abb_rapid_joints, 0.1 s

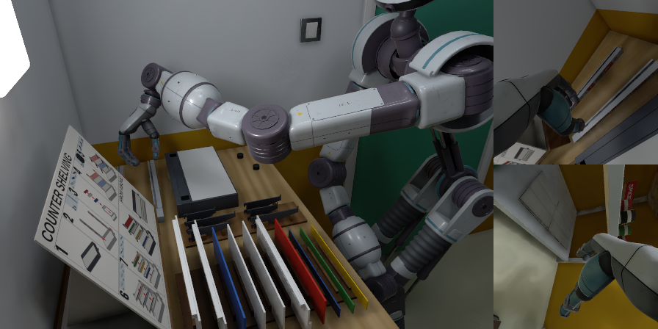R joints 50 0 -122 67 9 -109 108, 234 -2 364, -10 -67 -73, 98 -18 3, 119, tips 21 -14 152, 30 130 154, 6 130 154. L joints 102 0 -69 58 33 -100 44, 892 -80 986, -20 37 -91, -98 -10 17, 42, tips 21 -27 153, 30 -89 155, 6 -89 154. Torso joints 454. Base. Camera 678 1016 1534, -9 -87 -48, -99 12 -3
T_ROB_R: MoveAbsJ [50.0,-0.3,-122.5,66.8,9.1,-109.2,108.5], vmax, fine, tool0;
T_ROB_R: g_MoveTo 119.0;
T_ROB_R: Set_thumb [21.3,-13.6,151.9];
T_ROB_R: Set_index [29.9,129.6,153.6];
T_ROB_R: Set_middle [5.8,130.3,154.5];
T_ROB_L: MoveAbsJ [102.1,0.2,-69.2,58.4,32.8,-99.9,44.0], vmax, fine, tool0;
T_ROB_L: g_MoveTo 42.1;
T_ROB_L: Set_thumb [21.4,-26.7,152.9];
T_ROB_L: Set_index [29.6,-89.0,154.6];
T_ROB_L: Set_middle [6.0,-89.4,154.4];
Set_torso [453.6];
Set_base [0.0,0.0,0.0];

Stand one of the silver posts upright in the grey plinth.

T_ROB_R: Set_thumb [21.2,-13.5,151.9];
T_ROB_R: Set_index [30.0,129.5,153.6];
T_ROB_R: Set_middle [5.7,130.2,154.5];
T_ROB_L: MoveAbsJ [97.8,2.4,-69.1,64.9,28.2,-97.1,53.2], vmax, fine, tool0;
T_ROB_L: Set_thumb [21.6,-26.7,152.9];
T_ROB_L: Set_index [29.6,-89.8,155.0];
Set_base [-0.1,-0.1,0.0];
